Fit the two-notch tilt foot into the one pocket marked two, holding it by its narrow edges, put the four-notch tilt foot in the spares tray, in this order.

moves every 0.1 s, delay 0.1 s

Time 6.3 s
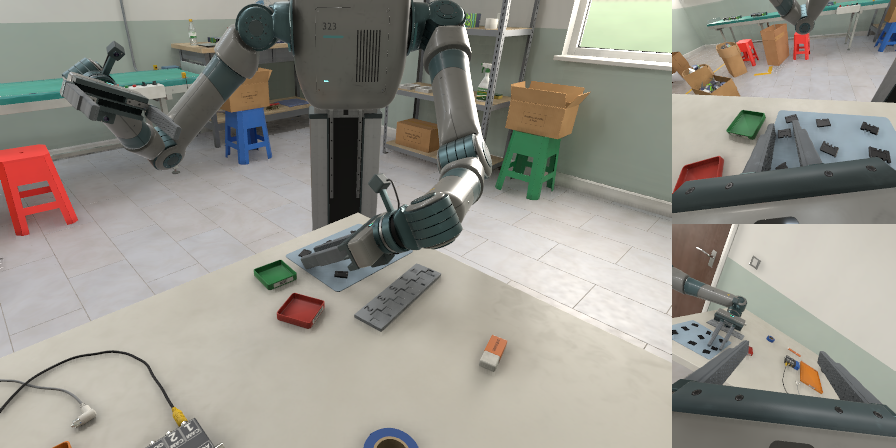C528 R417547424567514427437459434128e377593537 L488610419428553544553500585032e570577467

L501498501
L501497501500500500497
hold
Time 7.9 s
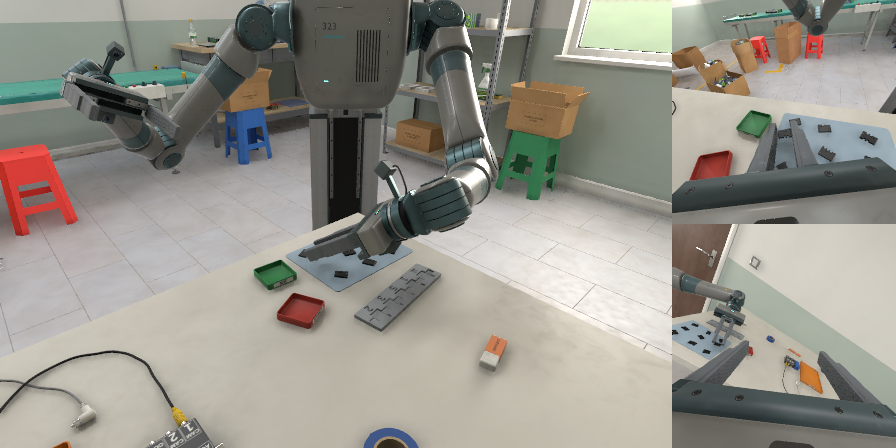C528 R417547424567514427437459434128e377593537 L491603415421554529534500594024e578582471

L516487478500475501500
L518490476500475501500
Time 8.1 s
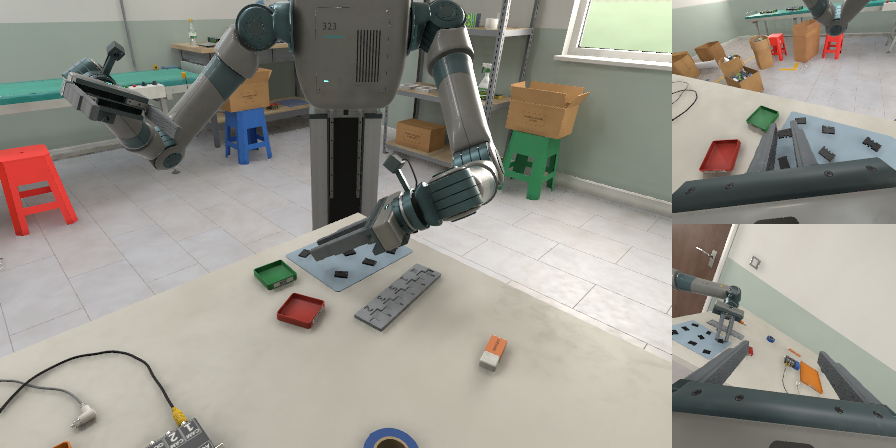C528 R417547424567514427437459434128e377593537 L493601411417554517520500598024e582585474

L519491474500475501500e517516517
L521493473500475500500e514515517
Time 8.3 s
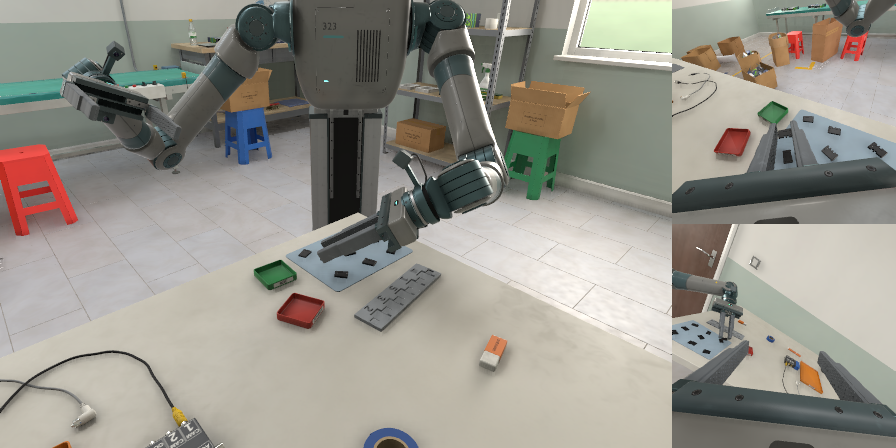C528 R417547424567514427437459434128e377593537 L497600406416554505506500600024e586587477

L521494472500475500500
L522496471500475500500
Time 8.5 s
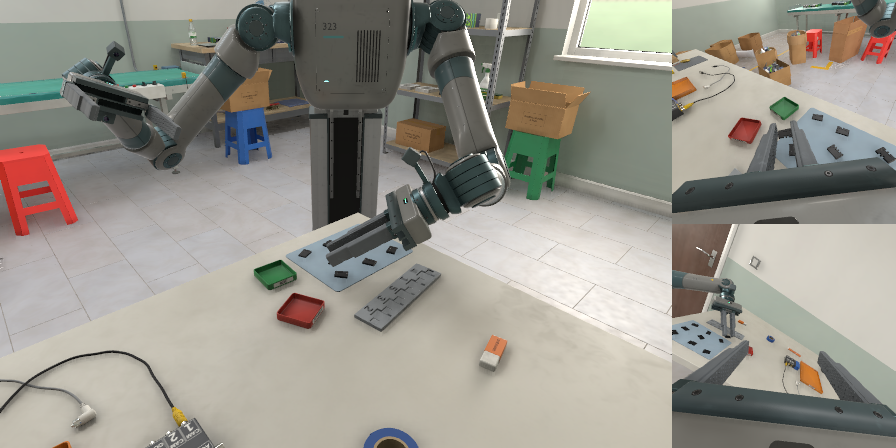C528 R417547424567514427437459434128e377593537 L500599402416554493491500600024e588590480

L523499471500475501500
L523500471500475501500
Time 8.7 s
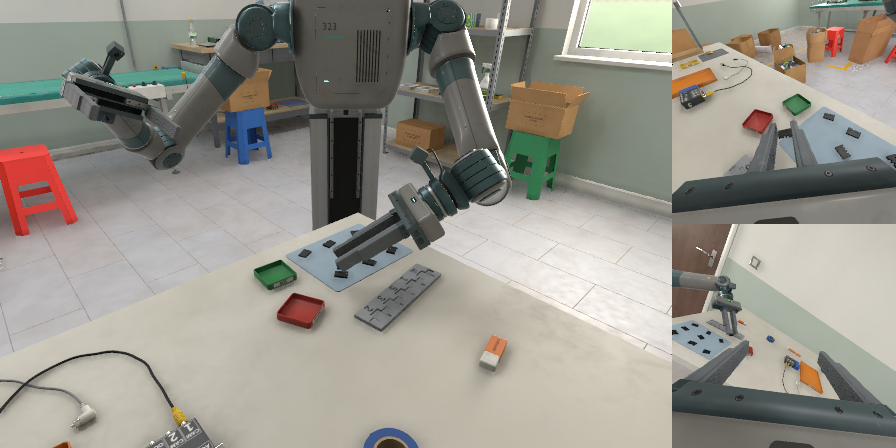C528 R417547424567514427437459434128e377593537 L504599397418554481477500597024e590592482

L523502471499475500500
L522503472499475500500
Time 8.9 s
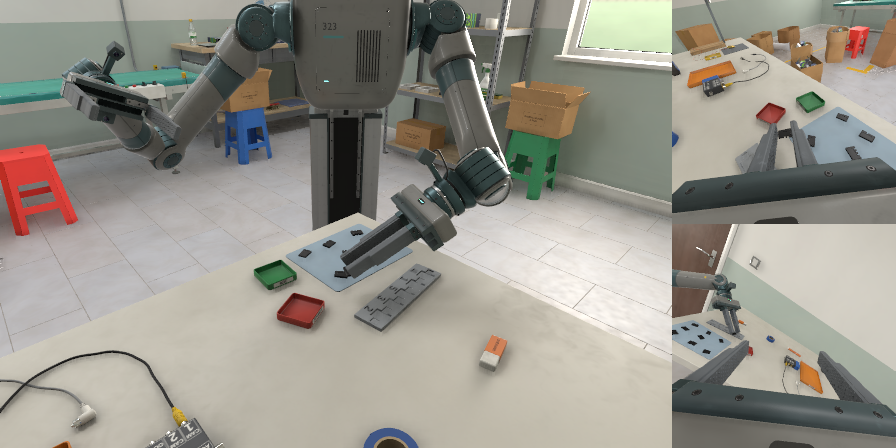C528 R417547424567514427437459434128e377593537 L507600392421554469464500593024e592594485

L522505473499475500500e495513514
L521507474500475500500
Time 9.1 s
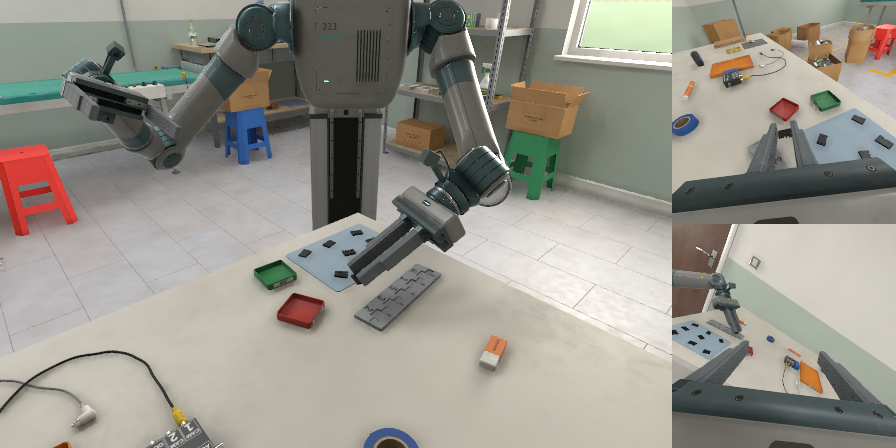C528 R417547424567514427437459434128e377593537 L511601387427554458451500587024e592596487

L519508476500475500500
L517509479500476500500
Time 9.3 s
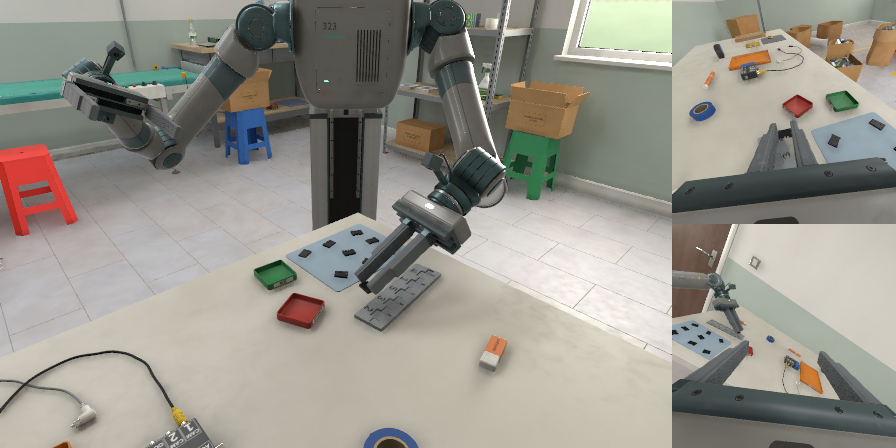C528 R417547424567514427437459434128e377593537 L514602383433554449439500579024e590598489

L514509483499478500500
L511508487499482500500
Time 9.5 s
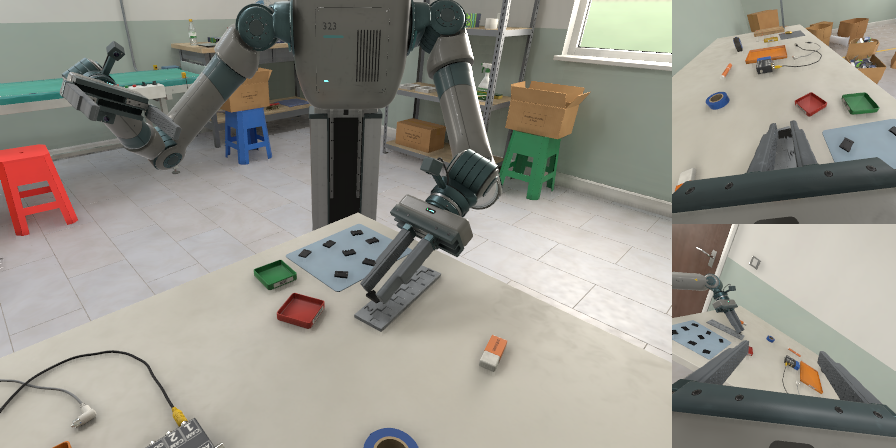C528 R417547424567514427437459434128e377593537 L516604380440554441430500571024e588600492

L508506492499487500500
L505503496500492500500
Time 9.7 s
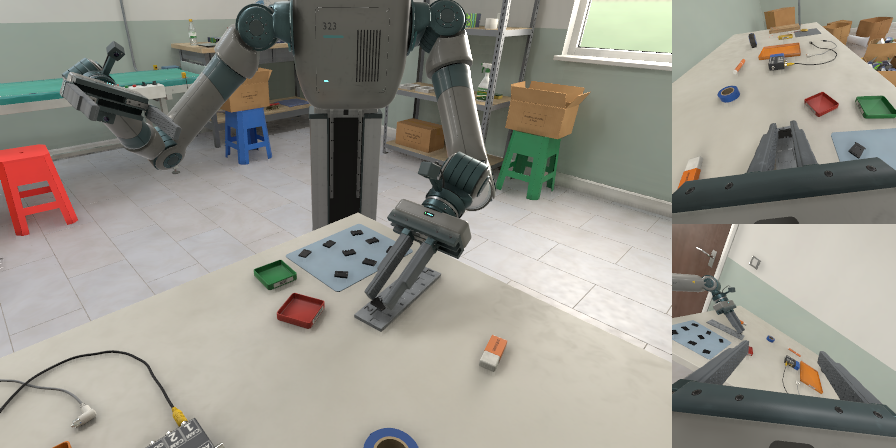C528 R417547424567514427437459434128e377593537 L517605378444554437425500567024e585602493

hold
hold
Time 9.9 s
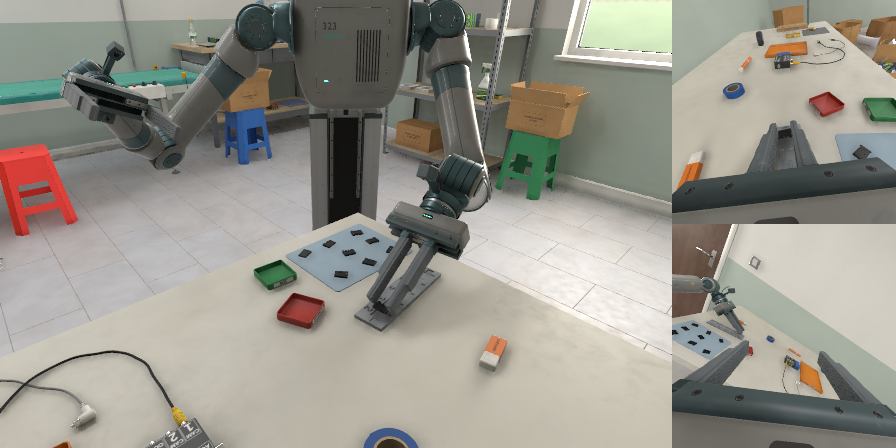C528 R417547424567514427437459434128e377593537 L518605378446554435423500564024e584602494

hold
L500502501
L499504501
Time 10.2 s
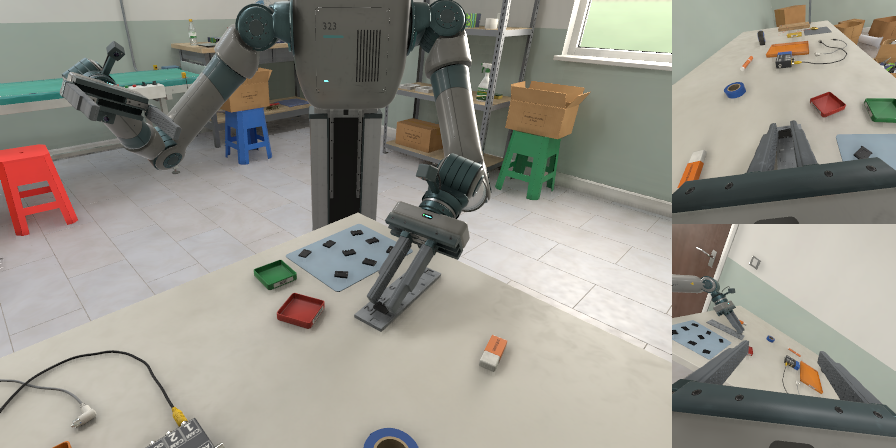C528 R417547424567514427437459434128e377593537 L518605378446554435423500564024e584603494

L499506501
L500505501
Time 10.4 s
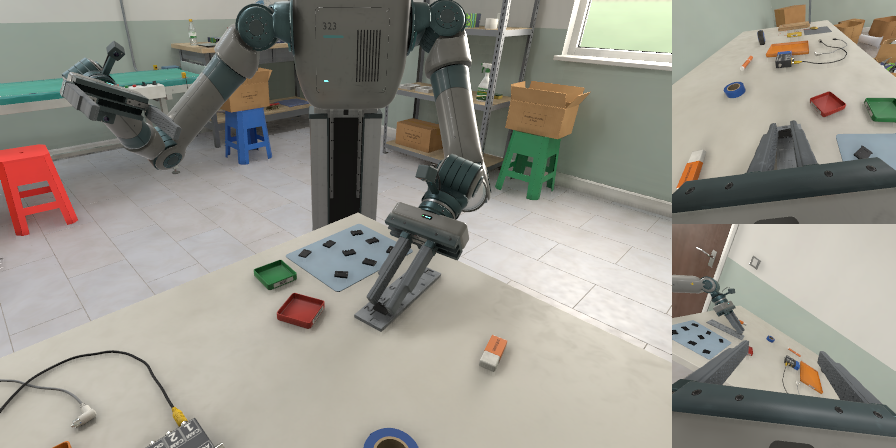C528 R417547424567514427437459434128e377593537 L517606378446554435423500564024e584603494

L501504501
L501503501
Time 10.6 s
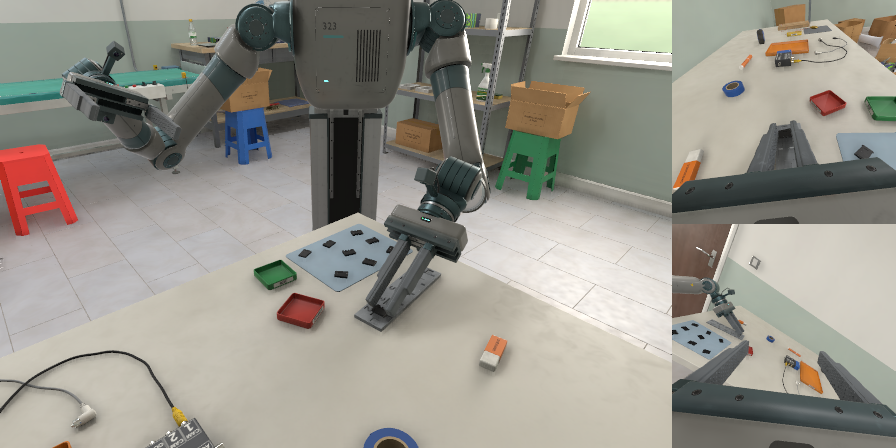C528 R417547424567514427437459434128e377593537 L517608378446554435423500564024e584603495

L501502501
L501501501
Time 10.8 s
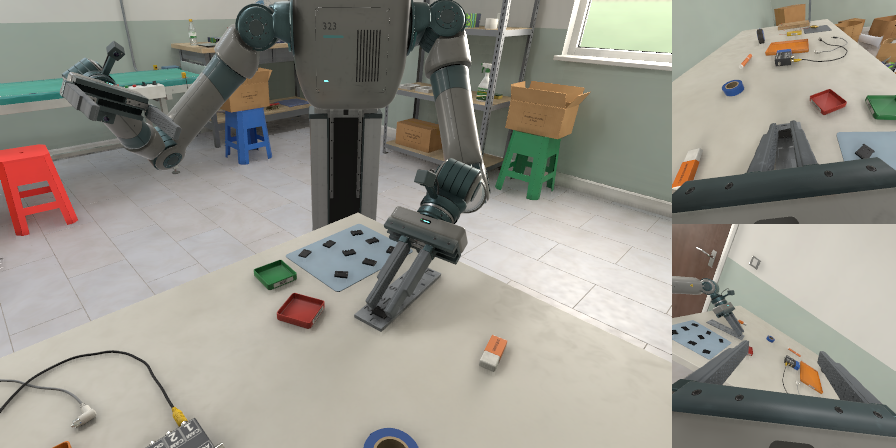C528 R417547424567514427437459434128e377593537 L517608378446554435423500564024e584603495

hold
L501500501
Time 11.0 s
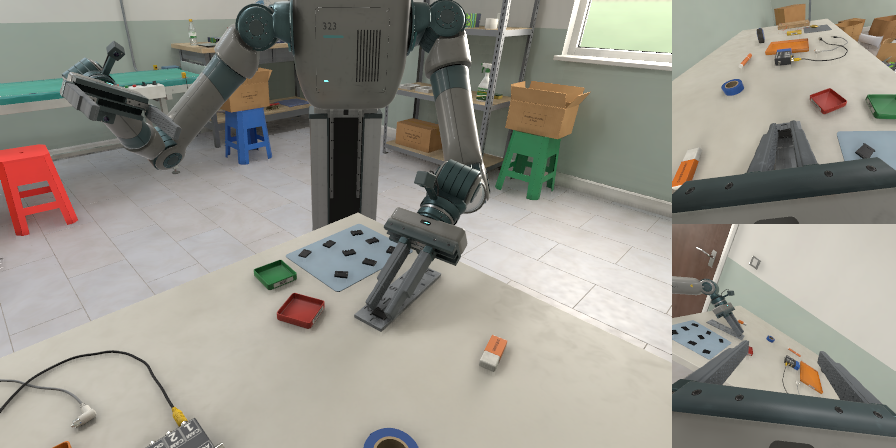C528 R417547424567514427437459434128e377593537 L517609378446554435423500564024e584603495

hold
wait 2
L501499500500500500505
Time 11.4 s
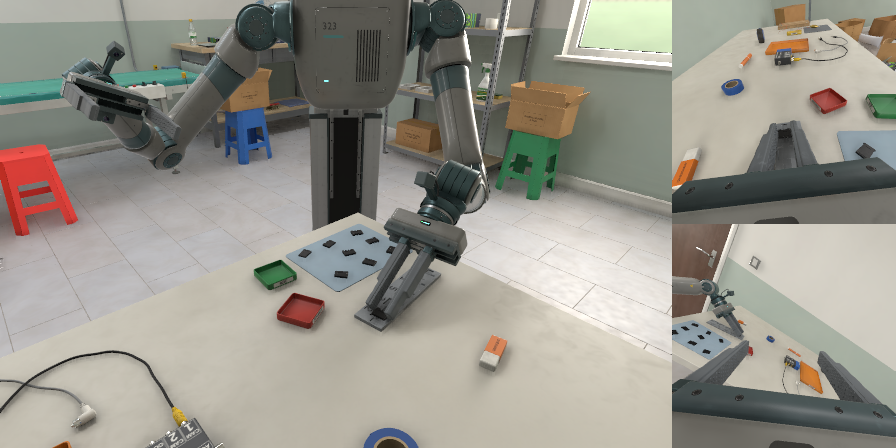C528 R417547424567514427437459434128e377593537 L517609378446554435423500564024e584603495

hold
hold
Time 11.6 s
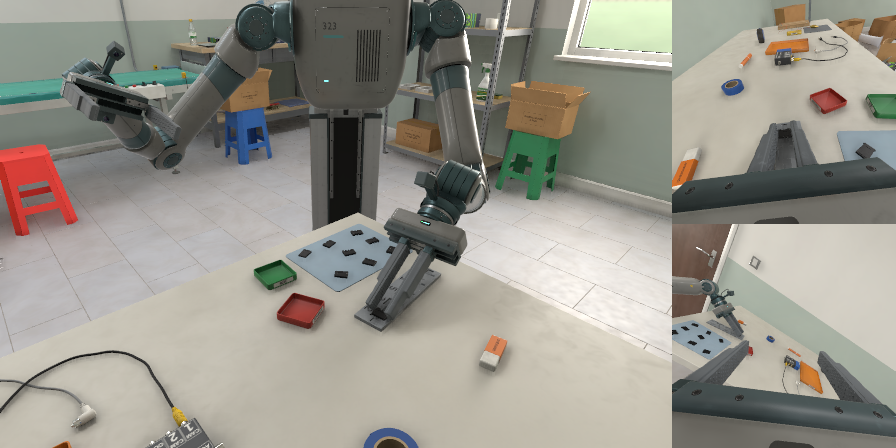C528 R417547424567514427437459434128e377593537 L517609378446554435423500564029e584603495

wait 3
L501494501
L500489504500501500500
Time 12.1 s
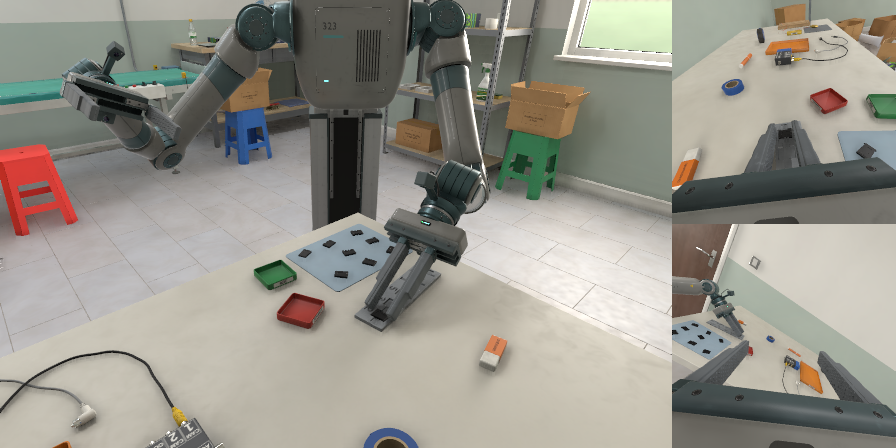C528 R417547424567514427437459434128e377593537 L517608378446554435423500564029e584603495

L499482515500505500500
L497479530500510500500
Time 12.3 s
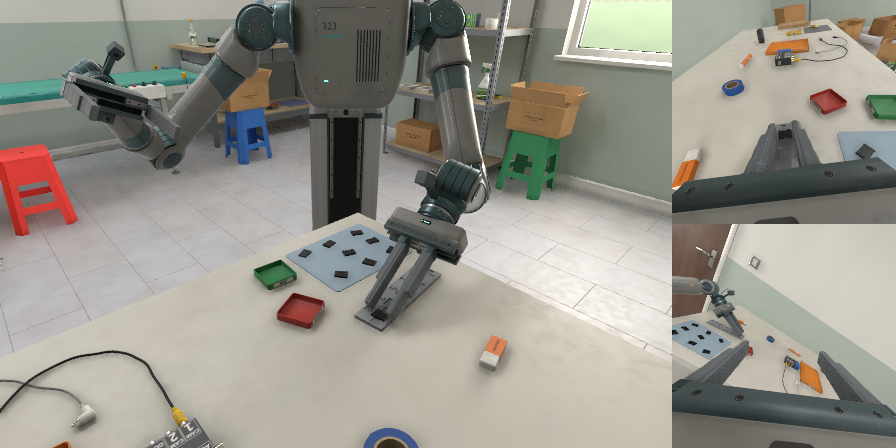C528 R417547424567514427437459434128e377593537 L517607378446554436424500564029e585603494

L496479548500515500500e523502510
L494481561500518500515e526505516
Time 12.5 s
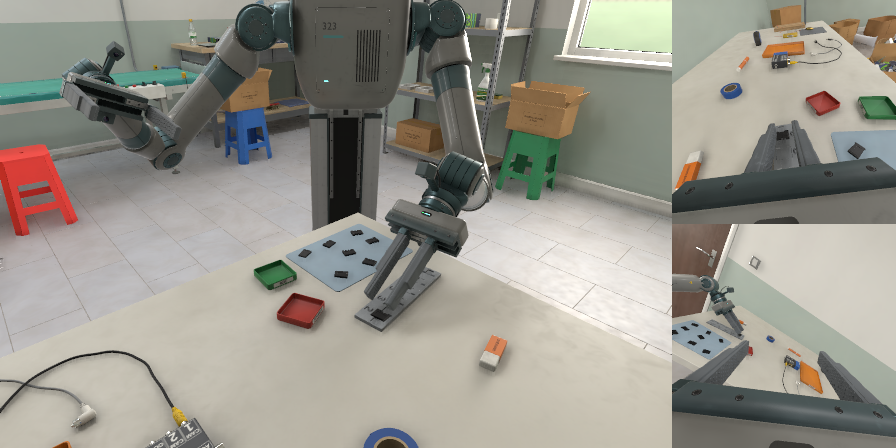C528 R417547424567514427437459434128e377593537 L517603383442554439427500569029e589603496

L494485570500518500500
L493489574500518500500
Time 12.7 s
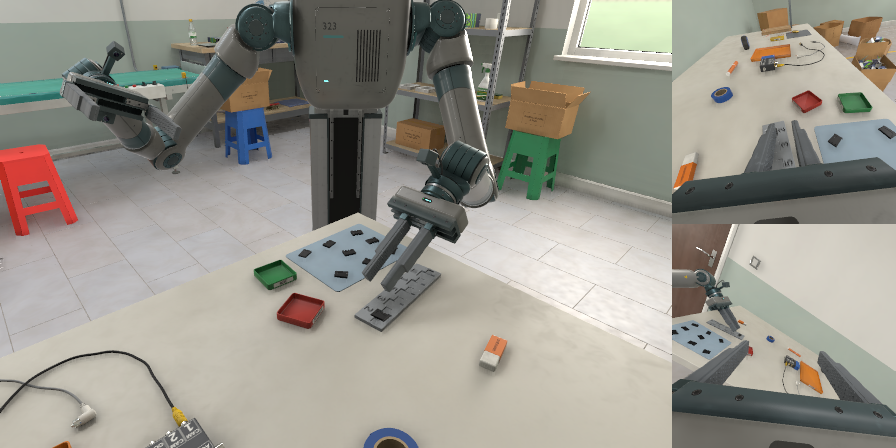C528 R417547424567514427437459434128e377593537 L515600396435554446436501577044e593604499

L492494575501517500500
L492497576501517500500
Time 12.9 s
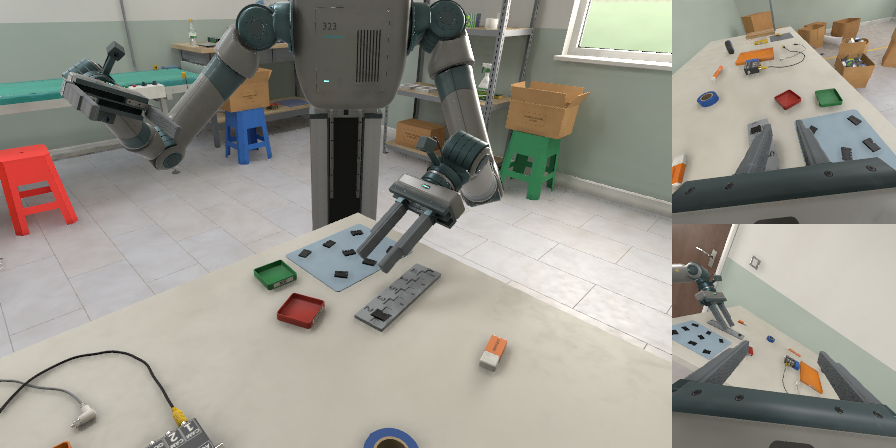C528 R417547424567514427437459434128e377593537 L515599406432554451442501581044e598606504

L492501576501517500500e522508530
L493505575501517500500e520508532
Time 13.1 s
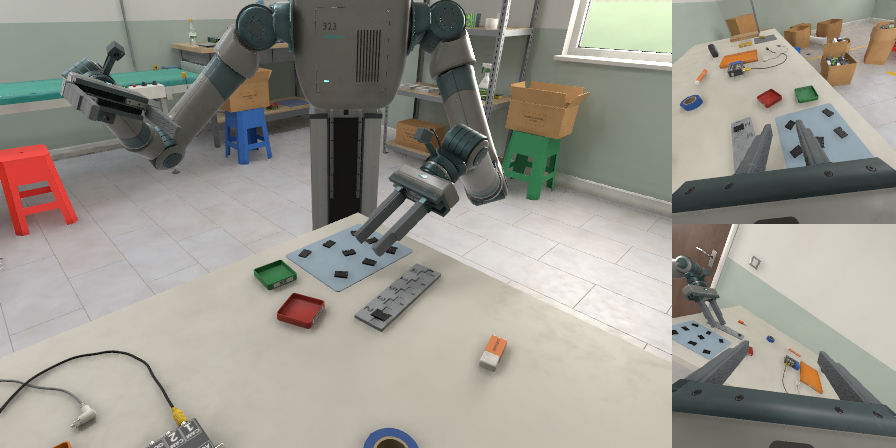C528 R417547424567514427437459434128e377593537 L513598418428555457450501586044e602607509

L493509571501517501500
L494511564500517500500
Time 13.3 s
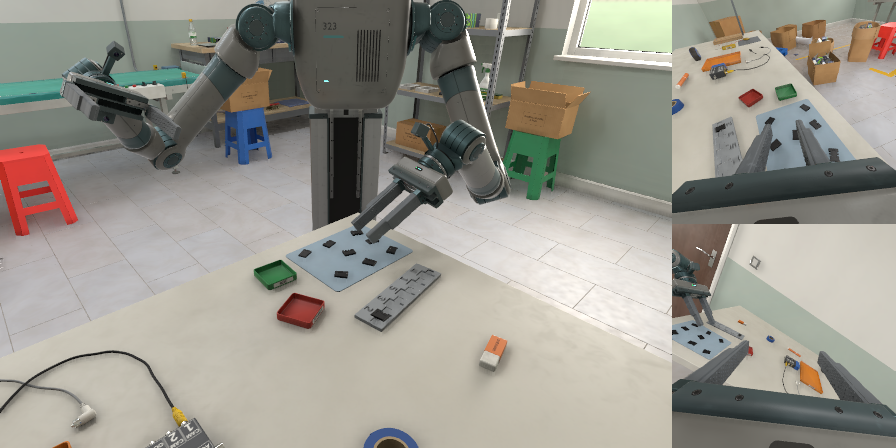C528 R417547424567514427437459434128e377593537 L512599430424555464458501591044e605608514

L495511551500515501500
L497510536500512500500
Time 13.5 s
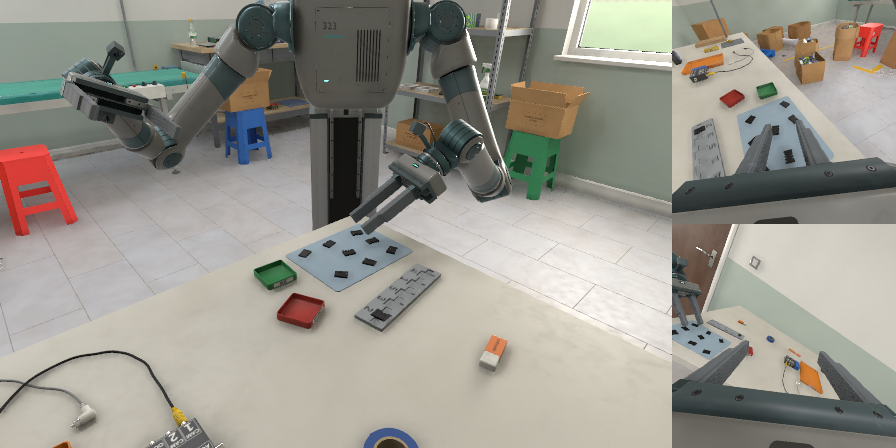C528 R417547424567514427437459434128e377593537 L511602440421555472466501594044e608609519

L498507521
hold
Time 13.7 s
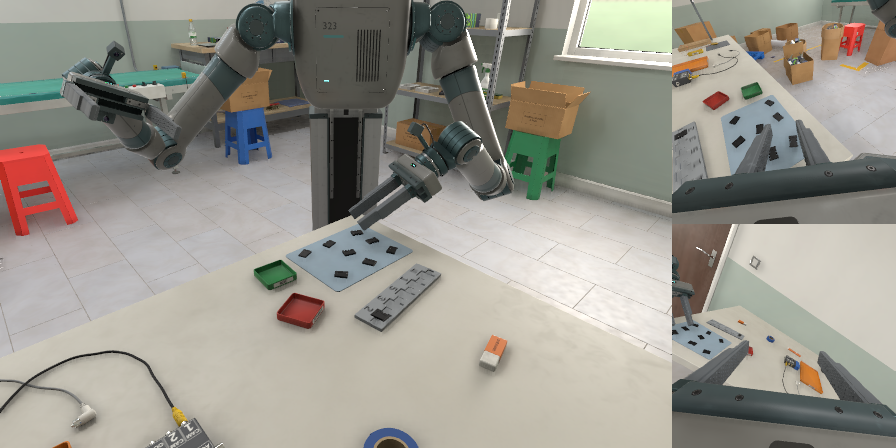C528 R417547424567514427437459434128e377593537 L510603446420555477473501596044e610609520

hold
L501499502
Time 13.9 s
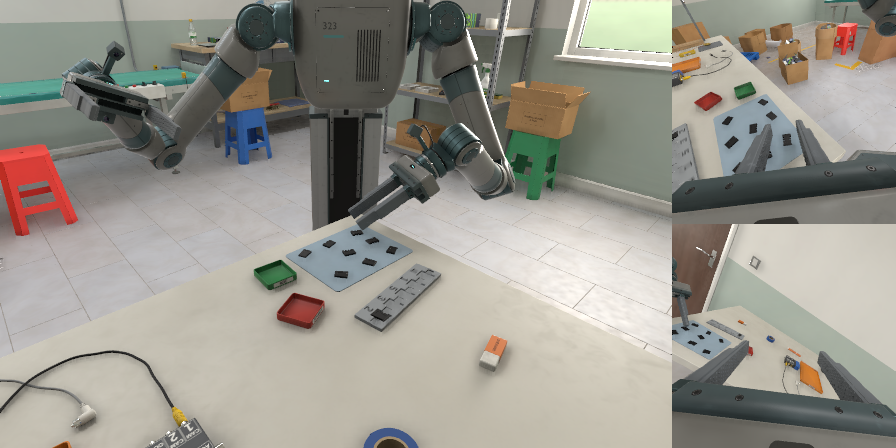C528 R417547424567514427437459434128e377593537 L510604447419555478474500597044e610609521

hold
hold
L501504501500501500480
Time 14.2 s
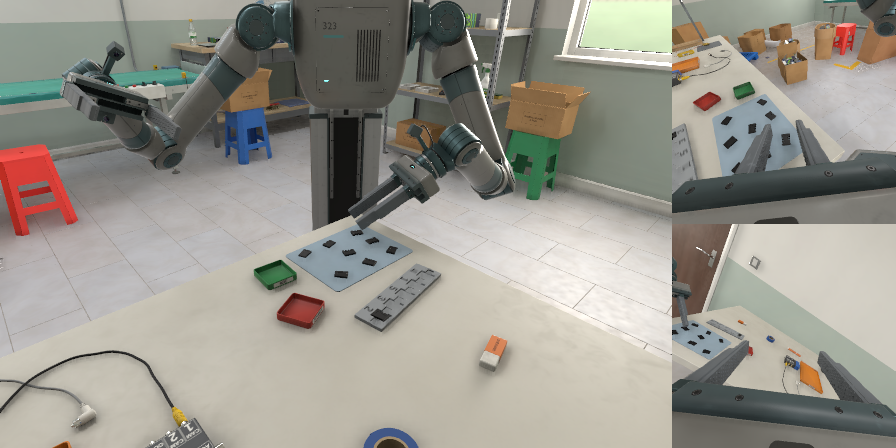C528 R417547424567514427437459434128e377593537 L510604447419555478474500597044e610609521

L501510501
L501514501
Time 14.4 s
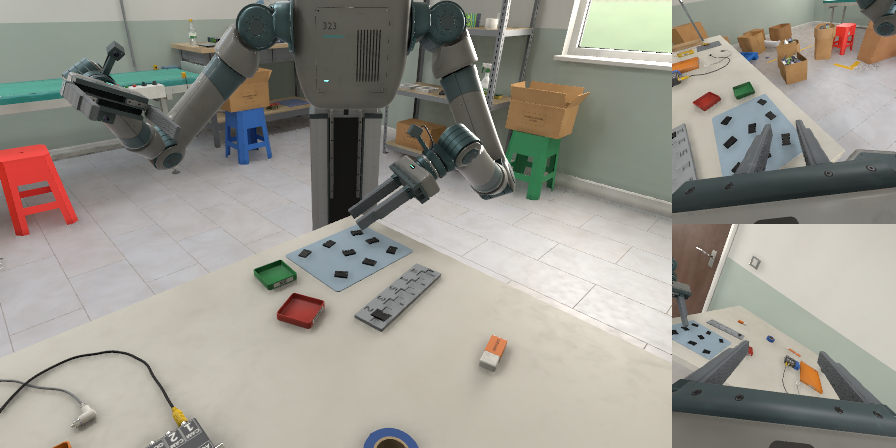C528 R417547424567514427437459434128e377593537 L510606447419555479475500597024e610609521

L501514501
L501511501
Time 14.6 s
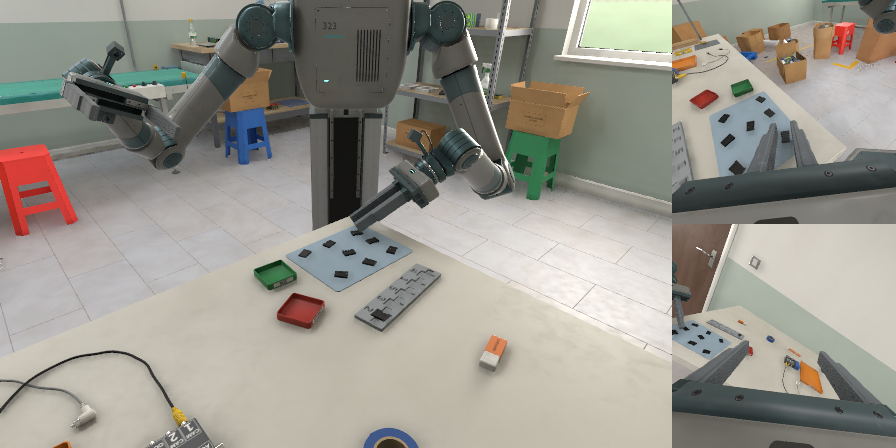C528 R417547424567514427437459434128e377593537 L510608447419555479475500597024e610609522

hold
hold
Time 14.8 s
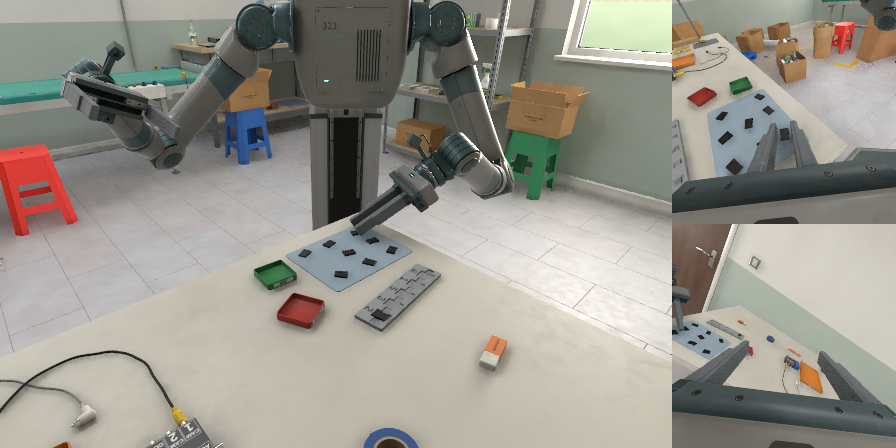C528 R417547424567514427437459434128e377593537 L510609447419555479475500597024e610609523

hold
L501500500500500500476
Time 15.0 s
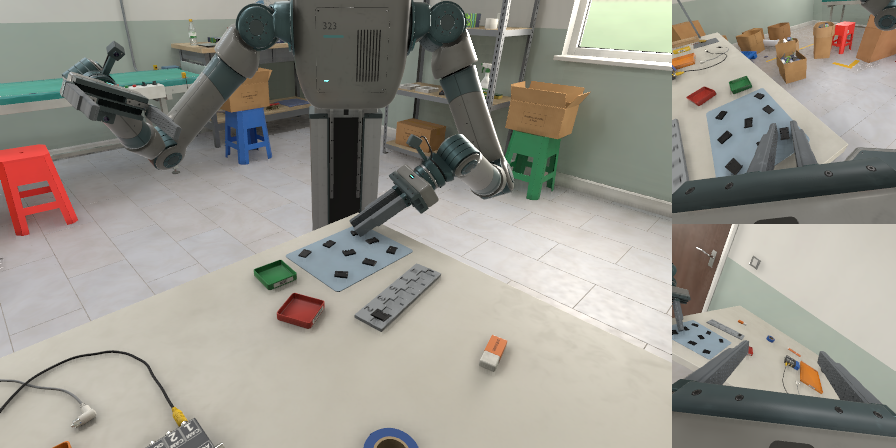C528 R417547424567514427437459434128e377593537 L510609447419555479475500597024e610609523

hold
hold
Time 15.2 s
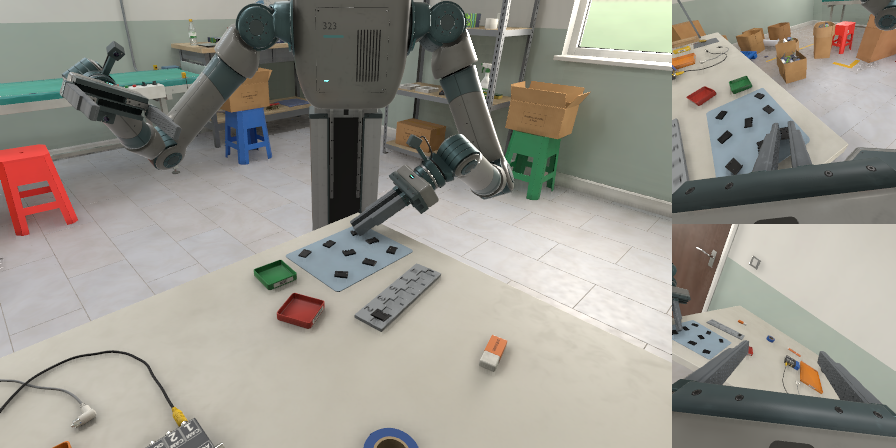C528 R417547424567514427437459434128e377593537 L510609447419555479475500597015e610609523

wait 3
L500495501
L500489499
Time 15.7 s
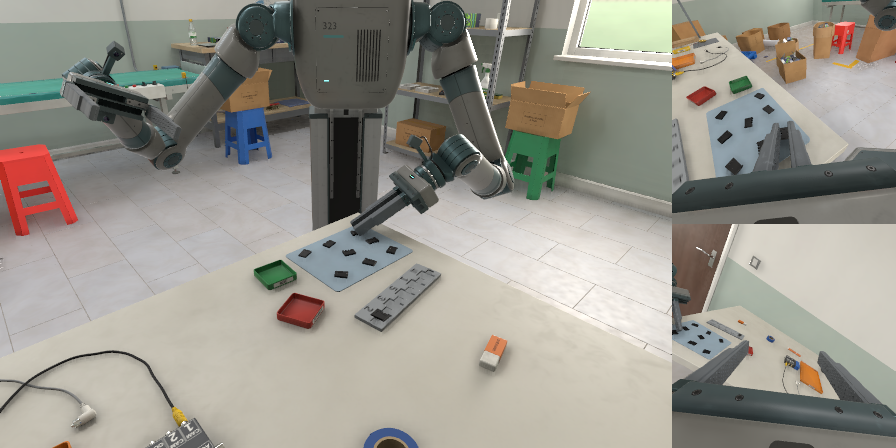C528 R417547424567514427437459434128e377593537 L510609447419555479475500597015e610609523

L496481490500499500500
L492475478500498501500
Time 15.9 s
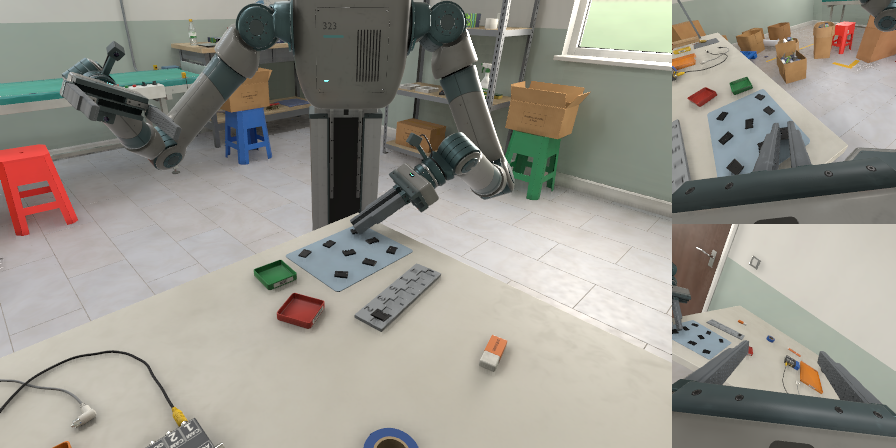C528 R417547424567514427437459434128e377593537 L510607446419555479475500597015e610609521

L486474464500497501500e477494461
L482475453500496500500e471491454
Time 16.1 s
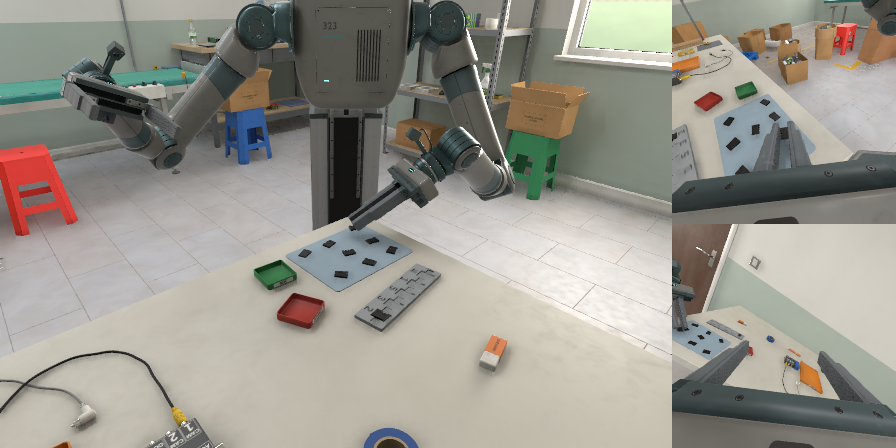C528 R417547424567514427437459434128e377593537 L508603441419555478473500596015e607608515

L478479445e467488451
L477484442499496500500
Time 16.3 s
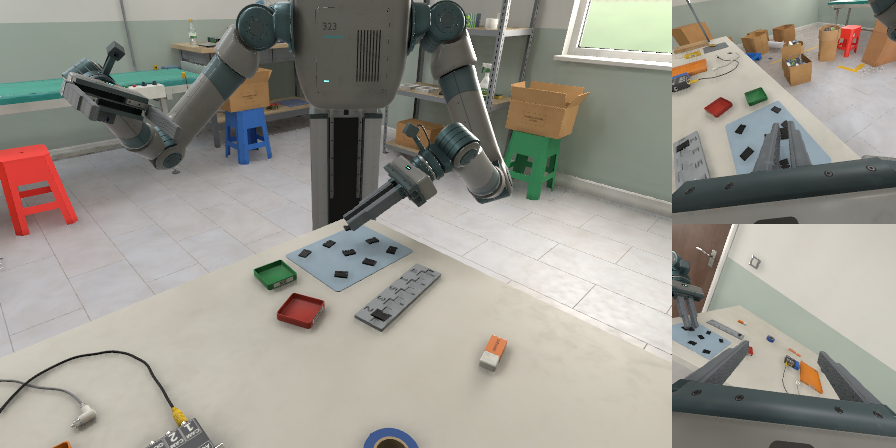C528 R417547424567514427437459434128e377593537 L504599432420555477472500596015e602606507

L477489441499496500500
L477493440499496500500
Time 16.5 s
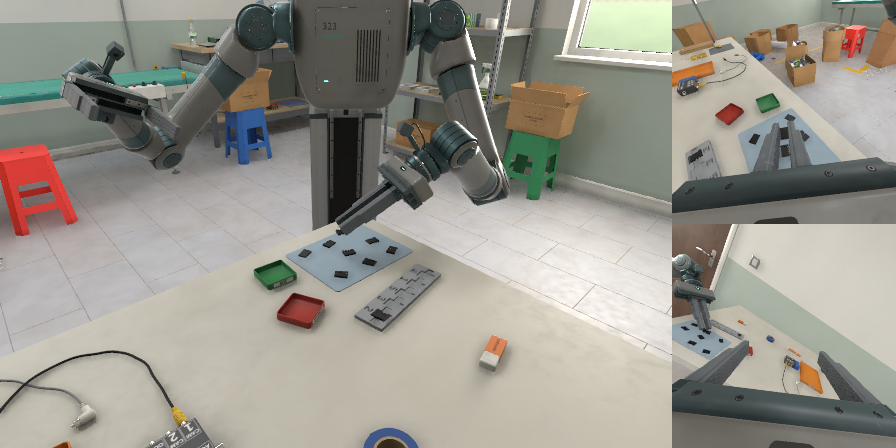C528 R417547424567514427437459434128e377593537 L500597422420555475470500595015e596603499

L477496440500496500500
L477500440500496500500e466480463
